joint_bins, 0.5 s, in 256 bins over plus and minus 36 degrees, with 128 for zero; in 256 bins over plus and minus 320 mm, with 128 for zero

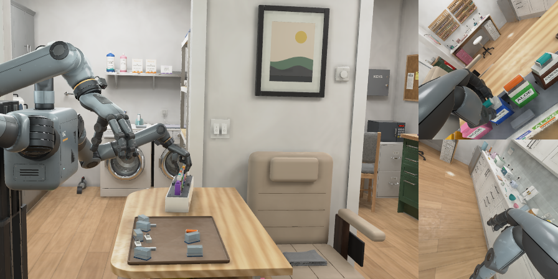R joints 93 145 -69 121 -81 81 -147, 345 -457 1260, 0 1 -100, 83 -56 0, 96, tips 17 -13 122, 29 106 123, 6 107 125, -18 107 121. L joints -1 54 26 93 64 -73 -19, 501 598 996, 6 2 -100, -99 10 -6, 12, tips 16 -32 123, 25 -60 124, 6 -59 124, -14 -43 57. Torso joints 696. Base. Camera 520 -1507 1424, 5 99 -13, 100 -5 3

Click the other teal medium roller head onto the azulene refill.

129 133 125 128 129 126 124 255 128 128 128 128 128 128 128 128 128 128 128 128 126 132 134 137 130 120 135 1 128 128 128 128 128 128 128 128 128 128 128 128 128 128 128 128
